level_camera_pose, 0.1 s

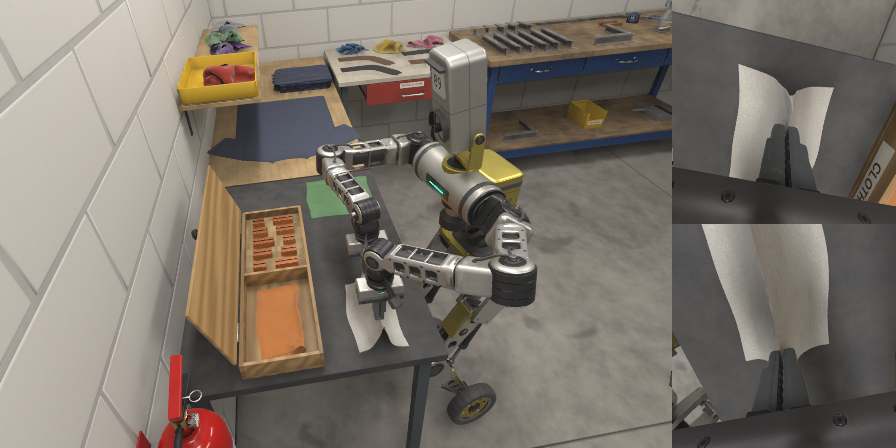R 44 882 900, 0 100 0, -99 0 -14, 2. L 65 882 732, 0 100 0, -99 0 -14, 2. Base. Camera 1793, -3 62 78, 100 5 0
R511720475500600500401500486002 L516720433500600500401500486002 B500500500

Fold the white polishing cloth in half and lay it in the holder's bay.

R511713475500600500401500486000 L516713433500600500401500486000
